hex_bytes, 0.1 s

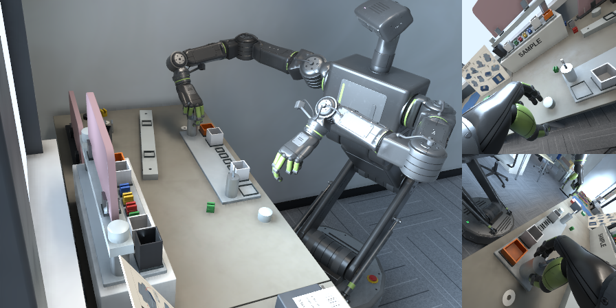R -62 806 1499, 0 100 -1, 61 -1 -79, 34, tips 15 22 124, 24 71 125, 6 71 125, -10 43 56, -22 42 51. L 243 741 1099, 0 100 0, 83 0 56, 49, tips 15 -15 124, 24 -79 125, 6 -79 125, -10 -40 66, -21 -39 59. Base. Camera 879, 5 53 85, 99 -10 0

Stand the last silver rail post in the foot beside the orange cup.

7F980580C8008008008377FE7BF8017F884980280084A8028017F081B7FC7F380D8008008008008008007D2800800800800800800800800800800800800800800800800800800
